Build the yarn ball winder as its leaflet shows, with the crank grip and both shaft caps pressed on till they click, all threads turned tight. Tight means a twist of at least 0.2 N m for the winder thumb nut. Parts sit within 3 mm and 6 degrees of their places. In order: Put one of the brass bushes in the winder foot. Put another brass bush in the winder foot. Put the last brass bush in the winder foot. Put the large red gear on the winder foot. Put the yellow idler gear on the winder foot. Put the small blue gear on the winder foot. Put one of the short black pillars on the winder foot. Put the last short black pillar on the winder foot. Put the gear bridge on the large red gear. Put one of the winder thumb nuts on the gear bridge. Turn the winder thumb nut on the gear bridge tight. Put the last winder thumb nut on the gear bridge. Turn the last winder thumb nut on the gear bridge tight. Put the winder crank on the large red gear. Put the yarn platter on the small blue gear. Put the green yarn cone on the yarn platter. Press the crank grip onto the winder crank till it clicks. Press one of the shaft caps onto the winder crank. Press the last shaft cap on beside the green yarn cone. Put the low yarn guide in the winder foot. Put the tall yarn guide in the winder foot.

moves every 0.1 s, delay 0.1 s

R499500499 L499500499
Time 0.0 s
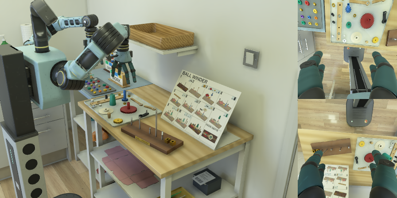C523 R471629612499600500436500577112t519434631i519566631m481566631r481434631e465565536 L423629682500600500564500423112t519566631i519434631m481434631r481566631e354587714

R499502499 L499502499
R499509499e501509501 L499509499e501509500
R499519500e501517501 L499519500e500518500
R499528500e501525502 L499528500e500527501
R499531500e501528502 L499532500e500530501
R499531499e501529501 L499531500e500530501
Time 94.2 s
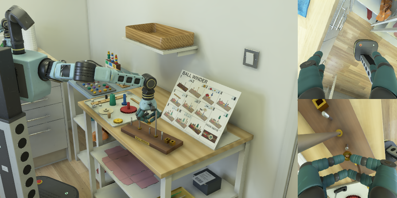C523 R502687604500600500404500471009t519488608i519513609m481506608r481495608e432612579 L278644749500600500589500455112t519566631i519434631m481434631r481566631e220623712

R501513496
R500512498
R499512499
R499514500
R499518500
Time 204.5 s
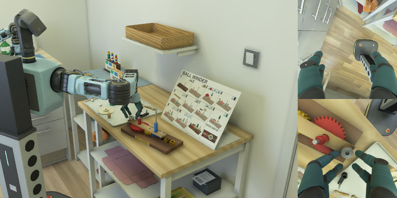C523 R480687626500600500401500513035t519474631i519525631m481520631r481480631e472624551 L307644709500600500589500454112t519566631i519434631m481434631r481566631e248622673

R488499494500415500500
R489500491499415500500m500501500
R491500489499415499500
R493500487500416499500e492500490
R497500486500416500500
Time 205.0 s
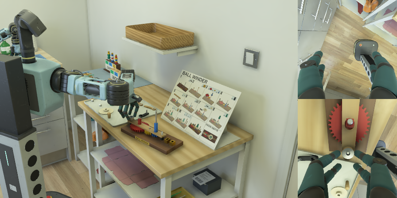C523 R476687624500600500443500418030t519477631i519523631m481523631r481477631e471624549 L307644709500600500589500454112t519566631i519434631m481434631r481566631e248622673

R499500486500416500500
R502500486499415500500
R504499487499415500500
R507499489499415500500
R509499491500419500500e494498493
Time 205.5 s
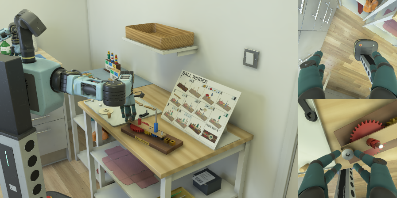C523 R476687619500600500557500418030t519477631i519523631m481523631r481477631e467622544 L307644709500600500589500454112t519566631i519434631m481434631r481566631e248622673

R507500493500440500500e496500496
R505500496500464500500e498502497
hold
hold
hold
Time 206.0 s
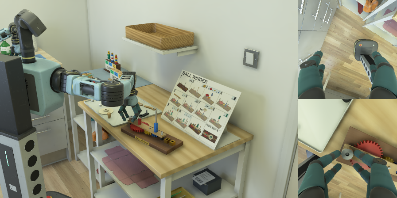C523 R478687617500600500594500467030t519477631i519523631m481523631r481477631e466623543 L307644709500600500589500454112t519566631i519434631m481434631r481566631e248622673

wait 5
R498500500
hold
hold
hold
R500499499
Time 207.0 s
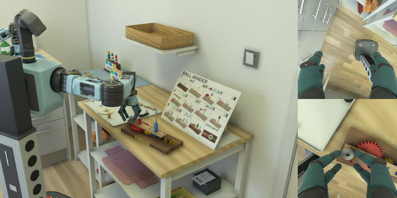C523 R478687617500600500595500468030t519477631i519523631m481523631r481477631e466623543 L307644709500600500589500454112t519566631i519434631m481434631r481566631e248622673

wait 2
R499500499500503500500t500505500i500495500m500495500r500505500
R498500499500509500500
R495500501500529500500t500505500i500495500m500495500r500505500
R493500504501552500500t500504498i500493498m500494498r500506498
R491500507501570500500t500513495i500479492m500481492r500518493
R492500509501579500500t500521490i500467483m500471484r500529484e506504507
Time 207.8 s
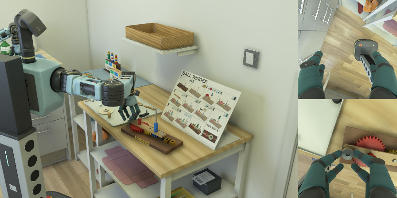C523 R476688618500600500574500432022t519482630i519520631m481513629r481487629e467622543 L307644709500600500589500454112t519566631i519434631m481434631r481566631e248622673

R493499511500583500500t500521490i500466482m500474485r500526485
R496499512500584500500t500520491i500467483m500483490r500517490
R498499512501584500500t500518492i500469485m500485492r500514492
R501499512501585500500t500517493i500471486m500487493r500513493
R504499512501585500500t500517494i500472487m500488494r500512494
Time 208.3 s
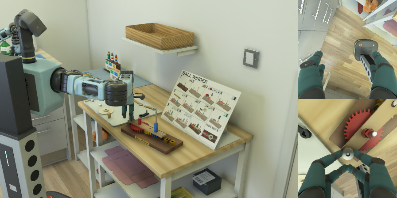C523 R475688622500600500486500401020t519483630i519520631m481505626r481494626e469624547 L307644709500600500589500454112t519566631i519434631m481434631r481566631e248622673

R506499511501585500500t500516494
R508499509501585500500i500473488m500489495r500511495e507506508
R510499507501585500500t500515495i500474489m500490495r500510495
R511499504501584500500t500514495i500476490m500491496r500509496
R512499501500584500500i500477490m500492496r500508496
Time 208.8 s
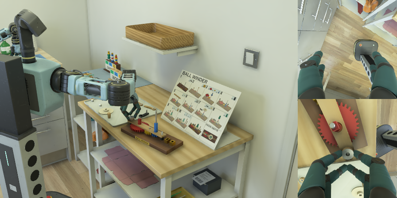C523 R479688626500600500402500479021t519482630i519519631m481505626r481494627e472625550 L307644709500600500589500454112t519566631i519434631m481434631r481566631e248622673

R512499499500584500500t500513495i500478491m500493497r500507497
R511499496500585500500t500512496i500480492m500494497r500506497
R510499493501585500500m500495498r500505498
R509499492501581500500i500481493
R506499493500561500500t499512496i500482493m500496498r500504498
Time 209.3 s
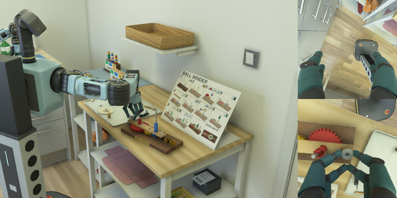C523 R482688624500600500428500570021t519481631i519519631m481506627r481493627e472624550 L307644709500600500589500454112t519566631i519434631m481434631r481566631e248622673

R503499496500537500500
Rt500511497i500483494m500497499r500503499
Ri500484494
hold
Rt500511497i500486495m500498499r500502499
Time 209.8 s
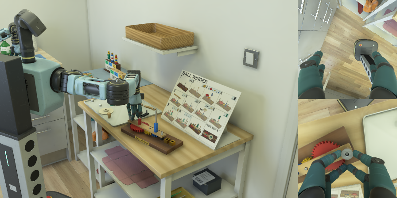C523 R483688623500600500463500593022t519481631i519519631m481506627r481493627e471624549 L307644709500600500589500454112t519566631i519434631m481434631r481566631e248622673

Rt500508498i500490497m500499500
R501499501500499500500t500503499i500496499r500501500
R500499501500494500500t500499500i500501500m500501500r500499500e501504500
R498500504500473500500t500497500i500503500m500503500r500497500
R495500506500450500500t500496500i500505500m500505500r500495500
R492500508500430500500
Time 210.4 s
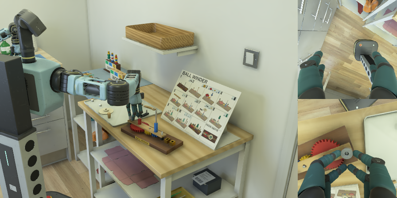C523 R483688624500600500453500588027t519478632i519521631m481508628r481491628e471624549 L307644709500600500589500454112t519566631i519434631m481434631r481566631e248622673

R490499507500421499500i500501500
R488499505500417500500t500501500m500508502r500493502
R487500502500416500500m500509503r500492503
R486500499500415500500m500509503r500492503e499501497
R486500496500414500500m500506502r500494502e497501495
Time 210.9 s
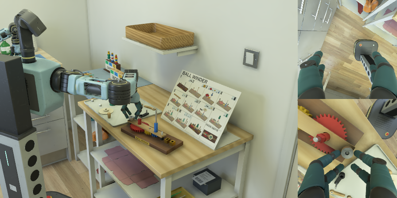C523 R479688626500600500400500494030t519477632i519523631m481519630r481481630e472624551 L307644709500600500589500454112t519566631i519434631m481434631r481566631e248622673

R487499494500414500500m500504501r500496501e496501493
R489499492500415500500e494498491
R491500489500415500500m500502500r500498500e493498490
R493500487500415500500e491497488
R496500486500415500500e491497489
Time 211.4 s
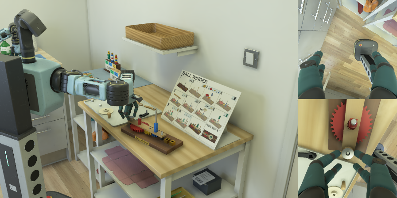C523 R475688624500600500451500413029t519477632i519523631m481522631r481477631e471624549 L307645709500600500589500454112t519566631i519434631m481434631r481566631e248622673

R499499486500414500500e491498489
R502499486500414499500
R505499487500414499500
R507500489500415499500
R508500491499419500500
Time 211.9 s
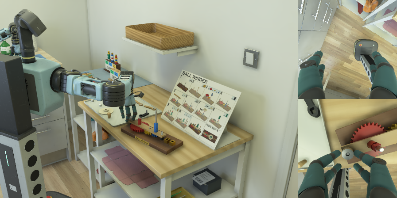C523 R476688619500600500557500418029t519477632i519523631m481523631r481477631e467623544 L307644709500600500589500454112t519566631i519434631m481434631r481566631e248622673

R507500493499439500500
hold
hold
hold
hold
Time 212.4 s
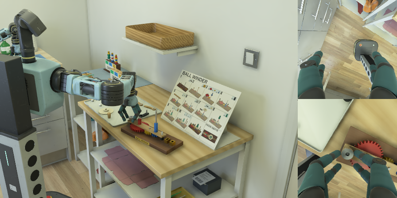C523 R478688617500600500595500467029t519477632i519523631m481523631r481477631e466622543 L307644709500600500589500454112t519566631i519434631m481434631r481566631e248622673

hold
R499499499500503500500t500506500i500495500m500495500r500505500
R498499500500509500500
R495500502500530500500i500495500m500495500r500505500e502504502
R493500504501552500500t500507498i500491498m500493498r500507498e502505502
R492500507501570500500t500517492i500475489m500478490r500522490
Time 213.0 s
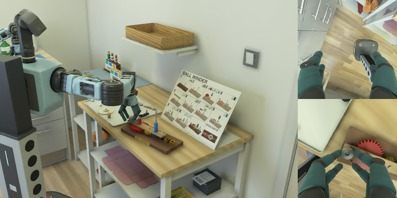C523 R477688617500600500592500460025t519480632i519521632m481519631r481481631e466622543 L307644709500600500589500454112t519566631i519434631m481434631r481566631e248622673

R492500509501579500500t500524488i500465481m500470483r500530483
R494500511500582500500t500519491i500470485m500480489r500519489
R495499511500584500500t499515494i500475489m500492496r500508496
R498499512501584500500t499513495i500477490m500494498r500506498
R500499512501585500500i500478491m500495498r500505498e509505512
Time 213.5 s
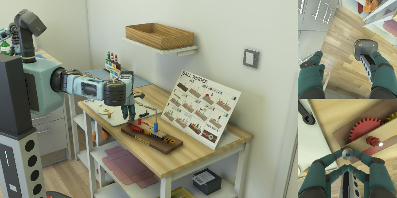C523 R475688621500600500519500402021t519483630i519520631m481505626r481494626e469623546 L307644709500600500589500454112t519566631i519434631m481434631r481566631e248622673

R503499512501585500500t500513495i500479491m500495498r500505498e508506510
R505499511501585500500t500512496m500496498r500504498e508507511
R508499509501585500500i500480492
R510499507501585500500
R511499505501585500500
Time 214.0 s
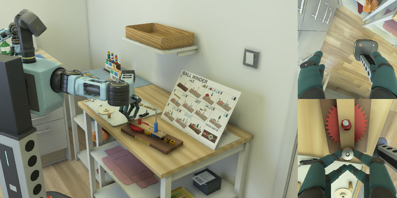C523 R477688625500600500421500439022t519482631i519520631m481506626r481494626e471625549 L307644709500600500589500454112t519566631i519434631m481434631r481566631e248622673

R512499502501585500500
R512499499501585500500
R512499496501585500500
R510499494501585500500
R509499492500581500500t500512496i499481493m500497499r500503499e497502494
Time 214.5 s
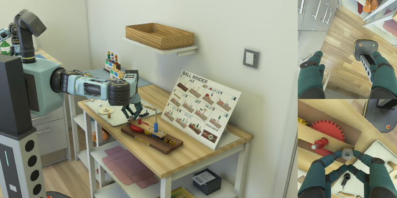C523 R482688625500600500415500553022t519481631i519519631m481506626r481494626e472624550 L307644709500600500589500454112t519566631i519434631m481434631r481566631e248622673

R506499494500560500500e497502495
R504499496500536500500
hold
Rt500512496i499483493m500497499r500502499
Ri499483493m500498499
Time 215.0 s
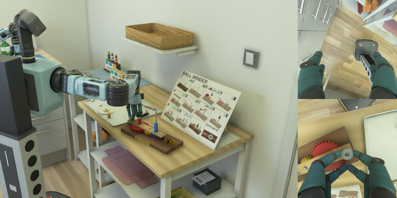C523 R483688623500600500462500592022t519481631i519519631m481506627r481493627e471625549 L307644709500600500589500454112t519566631i519434631m481434631r481566631e248622673

Ri499484493
Rt500509497i499488495m500499499r500501499
R501499501t500503499i500496499m500499500r500501500
R500499502500494500500t500499500i500501500m500501500r500499500
R498499504500474500500t500497500i500503500m500503500r500497500
R495500507500450500500t500496500i500504500m500504500r500496500
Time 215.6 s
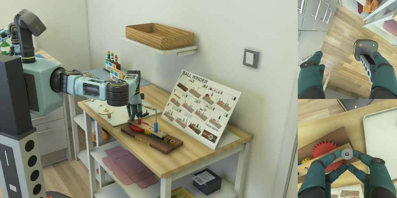C523 R483688623500600500463500593024t519479631i519520631m481507627r481493627e471625549 L307644709500600500589500454112t519566631i519434631m481434631r481566631e248622673

R492500508500430500500
R490500507500420500500t500499500i500501500m500507501r500494501
R488499505500417500500t500501500m500509503r500492503
R487499502500416500500m500509503r500491503
R486499499500415500500m500507503r500492503e500503498
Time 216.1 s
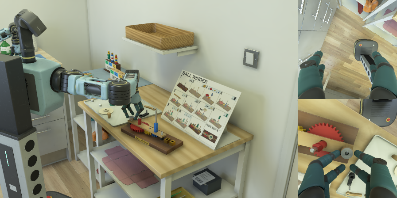C523 R481688626500600500407500537031t519476631i519523631m481514628r481486628e472625551 L307644709500600500589500454112t519566631i519434631m481434631r481566631e248622673

R486499497500415500500m500505502e497501495
R488500494500415500500r500496501e496501494
R489500491500415500500
R491500489500415500500m500502500
R493499487500414500500
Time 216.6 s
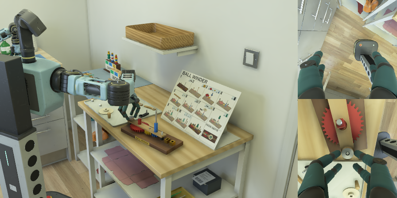C523 R476688625500600500433500426030t519477631i519523631m481522631r481478631e471624549 L307645709500600500589500454112t519566631i519434631m481434631r481566631e248622673

R496499486500414500500m500501500
R498500486500414500500e491498489
R502500486500415500500e491500490
R505500487500415500500
R508500488500415500500
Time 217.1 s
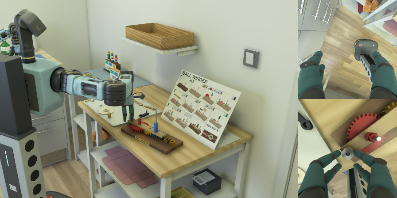C523 R475688620500600500526500404030t519477631i519523631m481523631r481477631e468623545 L307644709500600500589500454112t519566631i519434631m481434631r481566631e248622673

R509499490500419500500
R507499493500439499500
R504499496500463499500
hold
hold
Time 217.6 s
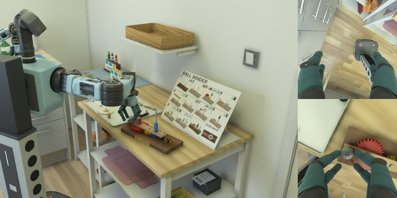C523 R478688617500600500593500463030t519477631i519523631m481523631r481477631e466622543 L307644709500600500589500454112t519566631i519434631m481434631r481566631e248622673

hold
hold
hold
R499500500500503500500t500505500i500495500m500495500r500504500
R498500500500509500500
R496500502500530500500t500505500i500495500m500495500r500504500
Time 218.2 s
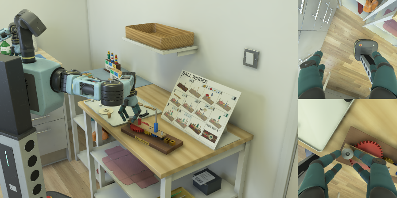C523 R478688617500600500594500467026t519479631i519521631m481521631r481479631e466622542 L307644709500600500589500454112t519566631i519434631m481434631r481566631e248622673

R493500504500552500500t500501500i500499500m500499500r500500501e503503502
R491500507500570500500t500511496i500483494m500485494r500514495e505504504
R492500509501579500500t500520491i500470486m500473487r500527487e506505506
R494500511501583500500t500522489i500467483m500471484r500529484e508504510
R496499512501584500500t500521491i500469485m500483491r500517491e509505511
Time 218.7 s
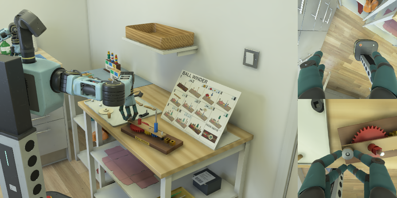C523 R475688619500600500549500413021t519482631i519519631m481505626r481494626e467623544 L307644709500600500589500454112t519566631i519434631m481434631r481566631e248622673

R499499512501585500500t500518493i500473488m500489495r500511495
R501499512501585500500t500516494i500475489m500491496r500509496
R504499511501585500500t500515495i500477491m500493497r500508497
R506499510501585500500t500513495i500479491m500494497r500506497
R509499508501585500500t500512496i500480492m500496498r500505498
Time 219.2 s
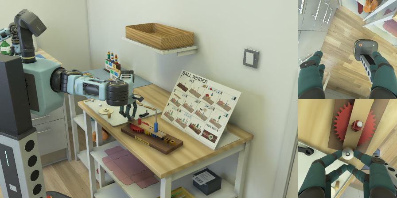C523 R476688624500600500445500417021t519482631i519520631m481505626r481493627e470624548 L307644709500600500589500454112t519566631i519434631m481434631r481566631e248622673

R510499506501585500500i500482494m500498499r500503499
R511499504501584500500t500511496i500483494r500502499
R512499501501584500500t500510497i500484495m500499500e502503502
R512500498501584500500i500485495m500499500r500501500
R511500495501585500500
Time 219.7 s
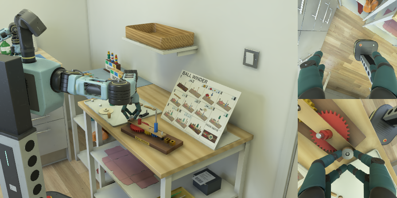C523 R480688626500600500402500522022t519482631i519520631m481506627r481493627e472625551 L307644709500600500589500454112t519566631i519434631m481434631r481566631e248622673

R510500493500585500500t500509497i500486495m500499500r500501500
R508500491500581500500i500487496m500501500r500499500
R506500493500561500500i500488496
Rt500509497m500501500
hold
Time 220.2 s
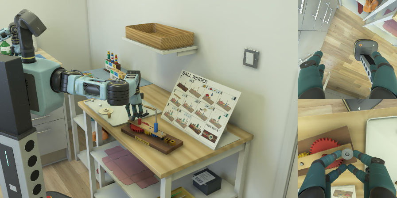C523 R483688623500600500455500589022t519481631i519519631m481507627r481491628e471624549 L307644709500600500589500454112t519566631i519434631m481434631r481566631e248622673

Rt500510497i500486495m500498499r500502499
Rt500511497i500485495m500497499r500503499
Ri500484495r500504499
Rt500509497i500488496r500502499
Rt500503499i500496499m500499500r500500499
R500500501500494500500t500499500i500502500m500502500r500498500
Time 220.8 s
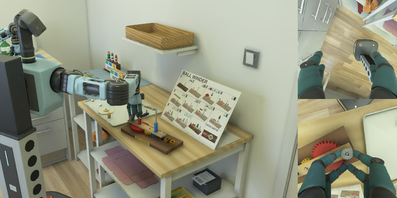C523 R484688623500600500463500593022t519480631i519519631m481506627r481493627e471624549 L307644709500600500589500454112t519566631i519434631m481434631r481566631e248622673

R498499503500473500500t500497500i500504500m500504500r500496500
R495500506500450500500t500496500i500505500m500505501r500495501
R492500507500430500500e504504504
R489500507500421500500t500499500i500501500m500507502r500494502e504506505
R487499505500417500500m500509502r500492502
